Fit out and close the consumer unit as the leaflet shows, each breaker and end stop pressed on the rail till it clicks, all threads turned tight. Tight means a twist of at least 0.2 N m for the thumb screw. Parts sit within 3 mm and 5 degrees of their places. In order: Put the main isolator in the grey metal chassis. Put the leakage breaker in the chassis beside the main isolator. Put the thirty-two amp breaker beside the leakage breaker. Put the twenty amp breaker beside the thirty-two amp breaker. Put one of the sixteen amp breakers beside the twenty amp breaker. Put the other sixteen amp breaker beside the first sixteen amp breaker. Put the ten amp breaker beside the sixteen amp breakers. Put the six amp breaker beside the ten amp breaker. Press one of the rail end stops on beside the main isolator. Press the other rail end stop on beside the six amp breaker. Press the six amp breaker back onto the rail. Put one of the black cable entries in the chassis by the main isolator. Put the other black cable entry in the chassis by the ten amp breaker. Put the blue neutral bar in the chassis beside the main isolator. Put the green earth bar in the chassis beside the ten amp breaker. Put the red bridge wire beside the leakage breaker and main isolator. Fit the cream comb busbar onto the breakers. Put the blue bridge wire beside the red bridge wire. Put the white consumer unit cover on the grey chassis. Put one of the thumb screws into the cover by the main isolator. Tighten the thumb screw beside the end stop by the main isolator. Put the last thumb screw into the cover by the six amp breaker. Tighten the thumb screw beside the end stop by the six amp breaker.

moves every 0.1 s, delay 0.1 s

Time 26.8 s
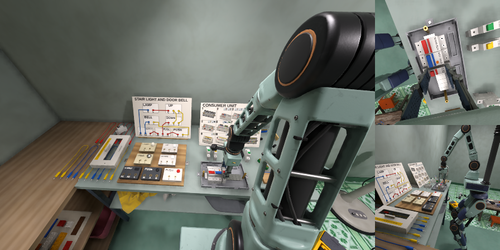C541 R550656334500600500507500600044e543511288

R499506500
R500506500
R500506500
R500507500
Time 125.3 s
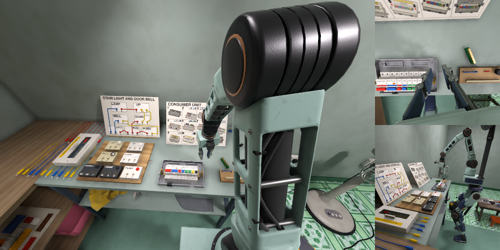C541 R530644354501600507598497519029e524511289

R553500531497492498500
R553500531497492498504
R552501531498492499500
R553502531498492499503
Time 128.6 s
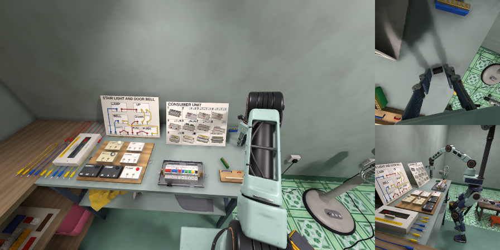C541 R596667392503600496586500551028e558552329

hold
hold
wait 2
R500497500
R499493499
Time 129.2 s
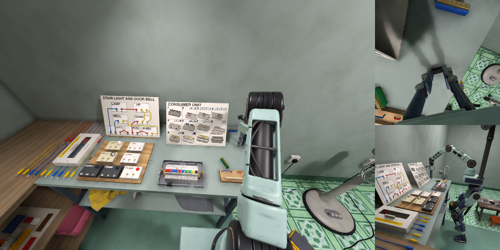C541 R596667392503600496586500551027e558552329

R493485495500502500500e490487496
R486478489500503500500
R478471481500504500500
R471467475499506500500
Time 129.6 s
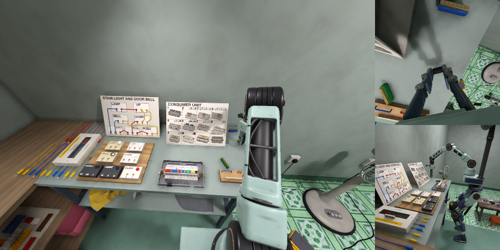C541 R591659389503600496587500549027e552542324

R465468472499507500500
R462471470499508500500
R461478468499508500500
R458485465499509501500
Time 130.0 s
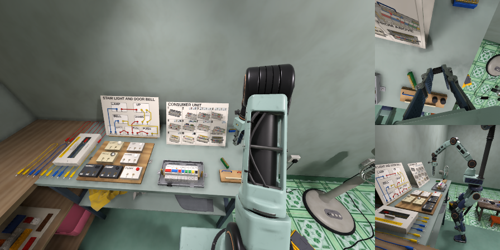C541 R576646377503600497592499539027e540525311

R456490465499509501500
R455491464499509501500
R455491464499509500500
R455492463499509500500
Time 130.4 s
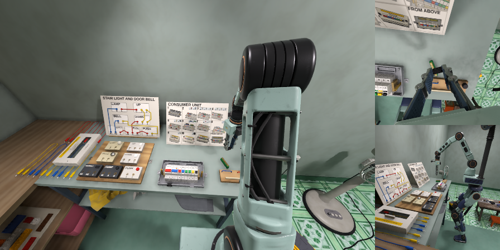C541 R556641361502600496597499526027e531515297

R456492464499509501500
R456493465499509501500
R455494464499509501500
R456496464499509501500
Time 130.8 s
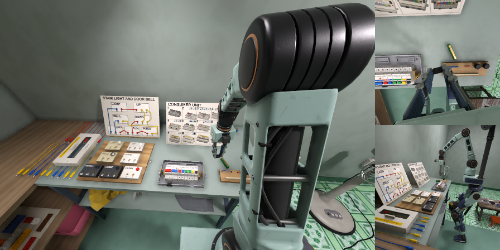C541 R539638347502600496599499514027e527509285

R457502465499509501500
R458511466499508501500
R460519469500507501500
R463524471500507501500
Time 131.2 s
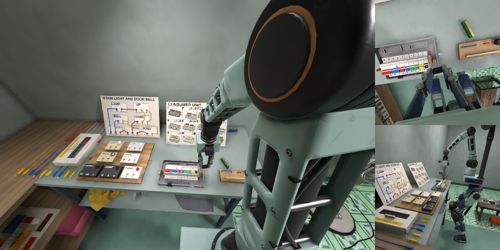C541 R520639332501600496600499501027e525506275

R472527477499506501500
R482527485499504501500
R492526493
R497523498
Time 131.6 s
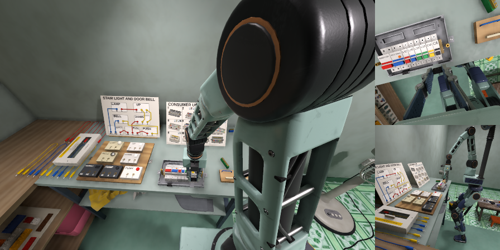C541 R507652322501600495600499492027e518509281

R500517500
R500512500
R500506500
hold
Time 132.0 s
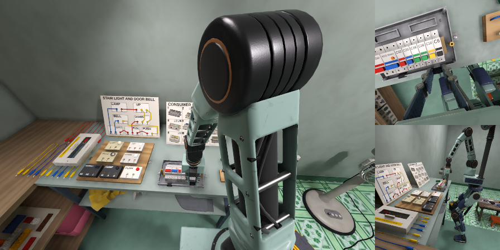C541 R506659322500600495600500492027e516511285

hold
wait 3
R499501500
R499502500
R499504500
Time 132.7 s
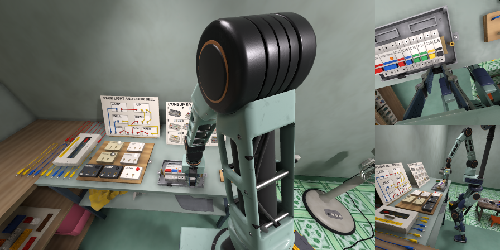C541 R506660322500600495600500492027e515512286

R499505500
R500505500
R500503500
R500502500
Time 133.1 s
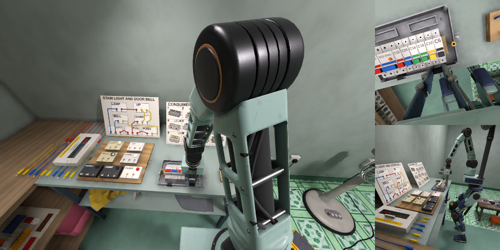C541 R506662322500600495600500492027e515512288

hold
hold
hold
R500502500
R500504500
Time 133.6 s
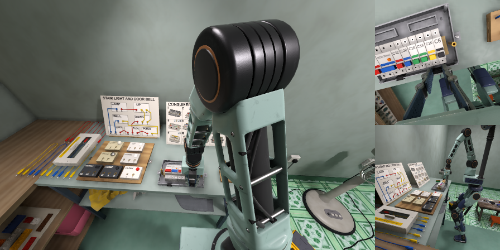C541 R506662322500600495600500492027e514513289

R500505500
R500505500500500500510
R500503500500500500507
hold
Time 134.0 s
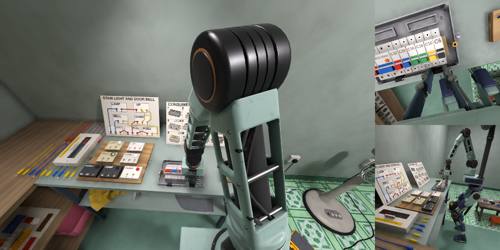C541 R506664322500600495600500492032e514514290

hold
R500500500
R500497500
R500494500500500500466
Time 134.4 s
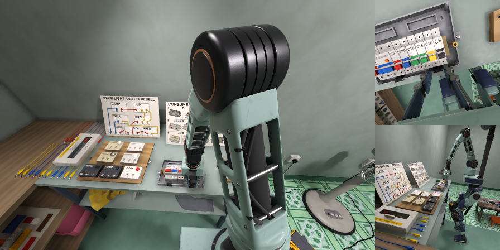C541 R506664322500600495600500492034e514514290

hold
hold
R500500500
hold
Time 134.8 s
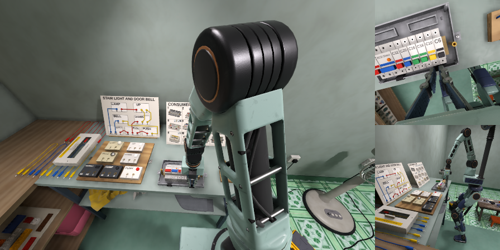C541 R506662322500600495600500492003e514513289

hold
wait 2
R500501499
R500503499
R500506500
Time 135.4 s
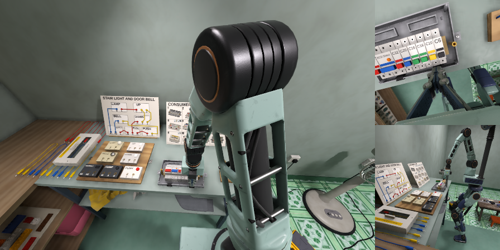C541 R506662321500600495600500492000e514513289

R500507500
R500505500
R500497500
R500491500500500500497
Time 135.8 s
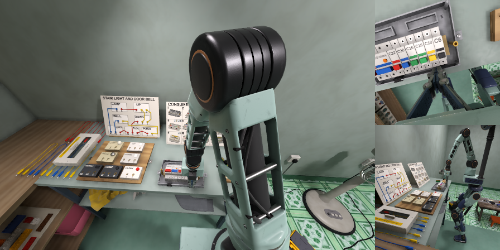C541 R506665321500600495600500492000e514514290

R500489500500500500506
R501489500500500500509
R504483500
R511477500501499501512
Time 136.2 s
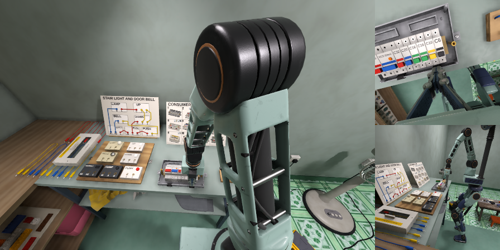C541 R506660321500600495600500492000e516511284

R524475504502498501500
R536476509502498501508
R542483519502498501500
R544490529502497500513
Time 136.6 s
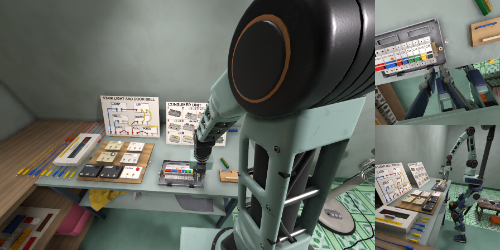C541 R516650323498600498600502494018e524507277

R545496539503497499500
R545500542503498498516e503509526
R544501543503498498500e503511529
R543500544503498498515
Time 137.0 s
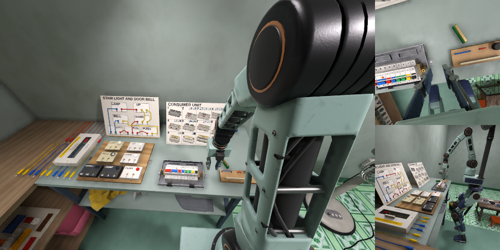C541 R535647338498600502600502498037e529508283

R544501544503499498500
R542502544503499498513
R541503546504498499500
R539504546504498499512
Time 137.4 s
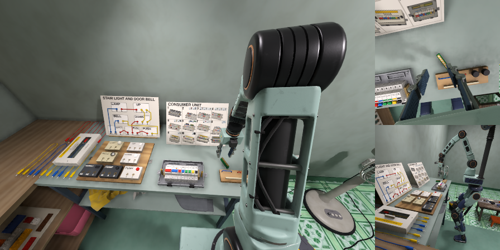C541 R557648360499600506600501501061e536517300

R539505546504498499500
R538506547504498499512
R539506548504498499500
R539506549504498499512
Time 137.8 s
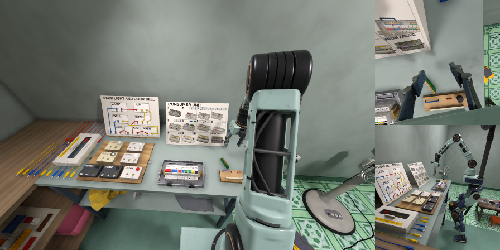C541 R575650380500599510600500504078e545528313

R536506548504498499500
R533507549504499499506
R524509551504500499500
R514510555
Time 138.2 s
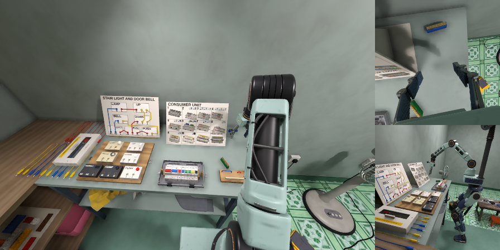C541 R591653401500599514600499507090e555545325

R503511554503501500500
R496512550503501501500
R495510540502501501500
R496507529
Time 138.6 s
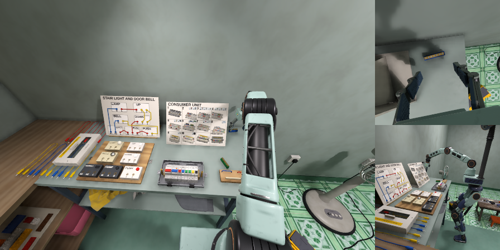C541 R594657421500599516600499506090e559563334

R497503516502501500500
R498502506
hold
hold
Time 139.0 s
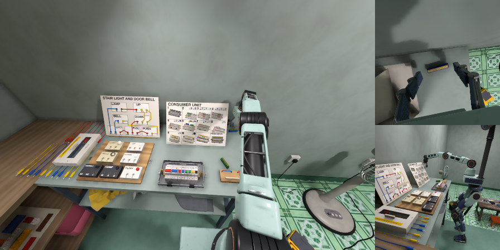C541 R593659429500599517600500505090e561576337

hold
hold
R500502500
R500504500500499500497
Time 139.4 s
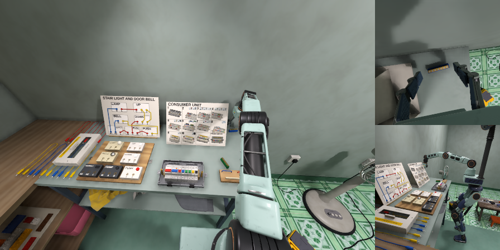C541 R593659429500598517600500505090e560575337

R500508500
R501511500
R501513500
R500513500
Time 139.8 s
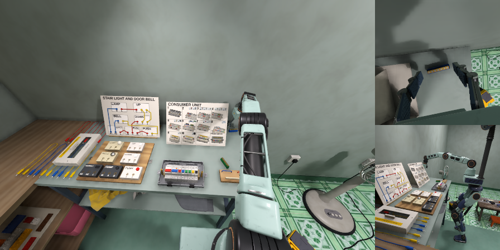C541 R593663429499598517600500506087e561578337

R500511500
R500507500
hold
hold
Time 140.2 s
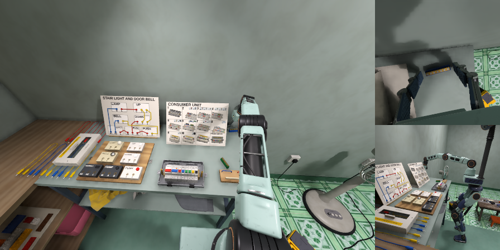C541 R593667429499598517600500505087e561579337

hold
R500500500500500500471
hold
hold
hold
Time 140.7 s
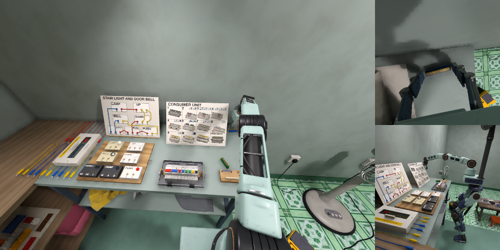C541 R593667429499598517600500506075e561579337

hold
hold
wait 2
R500497500
R500494498
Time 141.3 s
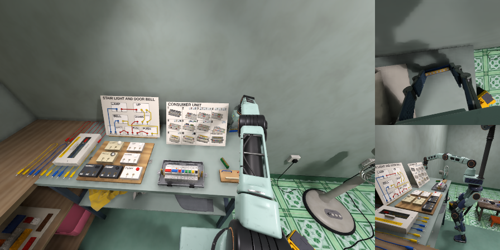C541 R593667429499598517600500506069e561579337

R499487491
R497482481
R495478468e486442486
R493478457499500500500
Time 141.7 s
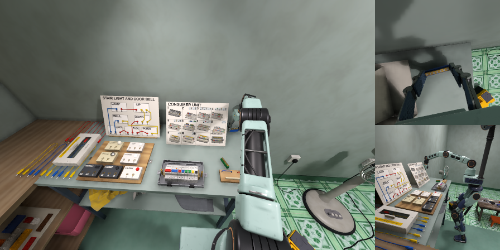C541 R592661423499598518600500506069e557561333

R492478449
R490479448
R482482452497501501500
R472486459
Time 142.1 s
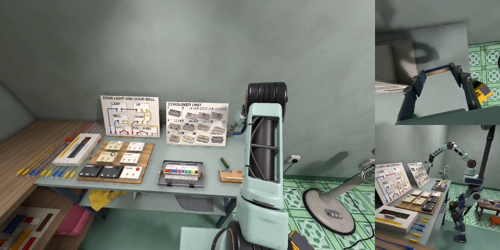C541 R588652404500598519600499505069e553541323

R461492466498501500500
R452495472
R447496474499502500500
R447496475
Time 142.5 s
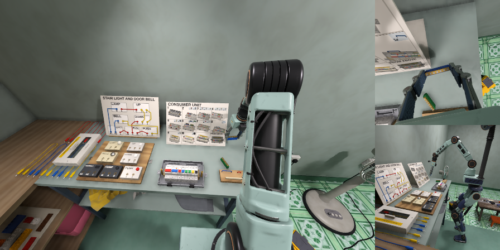C541 R572648389500598518600499504069e543526312

R447497475499502500500
R447497476
R445498477499501501500
R446499478499502501500
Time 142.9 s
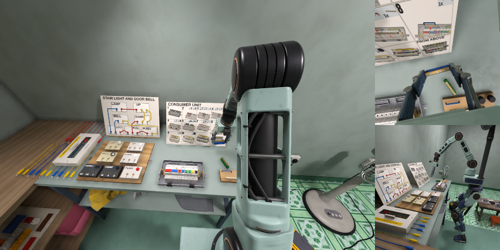C541 R545646377501599517600499501069e528517301

R446500480
R444500481500501501500e473495484
R446500481500502501500e474497484
R445500480
